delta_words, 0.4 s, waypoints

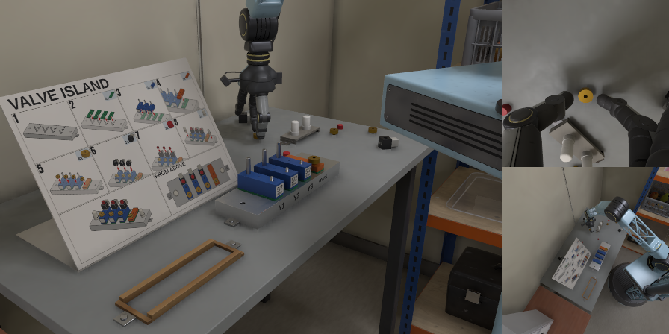R 17 427 1289, 0 100 0, -22 0 98, 36, tips 0 -31 176, 30 124 157, 0 28 178, -30 125 157. Base. Camera 460, 0 39 92, 100 1 0

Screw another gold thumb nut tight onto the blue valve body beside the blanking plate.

R down 12 tipaway 0 close 10t500505500i500500500m500495500r500499501 B500500500
